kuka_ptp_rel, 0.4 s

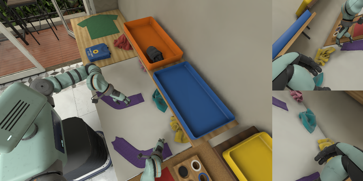R joints 46 66 -38 103 80 -52 26, 571 -240 849, 11 12 -99, 85 51 16, 51, tips 13 7 105, 18 69 105, 3 71 105. L joints 71 39 -32 127 91 -115 84, 461 29 1029, 11 -12 -99, -81 56 -16, 36, tips 13 -15 104, 18 -63 105, 4 -64 105. Torso joints 194. Base. Camera 403 -276 1696, 21 46 -86, 91 -40 1

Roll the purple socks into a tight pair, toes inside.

R: PTP_REL {A1 1.93, A2 -1.99, A3 -0.49, A4 -1.68, A5 -9.93, A6 -7.50, A7 18.13}
R: GRIP(37.7)
R: SET_thumb({thumb_x 0.0, thumb_y 5.2, thumb_z 0.0})
R: SET_index({index_x -0.1, index_y -6.1, index_z 0.1})
R: SET_middle({middle_x 0.0, middle_y -5.9, middle_z 0.1})
L: PTP_REL {A1 -5.00, A2 -6.16, A3 -6.91, A4 2.70, A5 -7.91, A6 2.46, A7 -3.63}
L: GRIP(32.6)
L: SET_thumb({thumb_x 0.0, thumb_y 4.4, thumb_z 1.7})
L: SET_index({index_x 0.0, index_y -3.3, index_z 1.5})
L: SET_middle({middle_x 0.0, middle_y 0.2, middle_z 0.8})
